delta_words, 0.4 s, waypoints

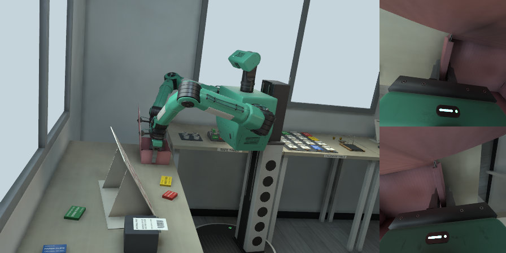R -149 710 2087, -7 100 -1, -17 -1 99, 14. L -113 711 1870, -8 100 -2, -17 0 99, 13. Base. Camera 737, 3 26 97, 99 -12 0

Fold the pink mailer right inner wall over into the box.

R left 12 up 4 near 2 tipnear 3 tipleft 18 close 2 L left 12 up 5 tipnear 3 tipleft 18 close 1 B500500500
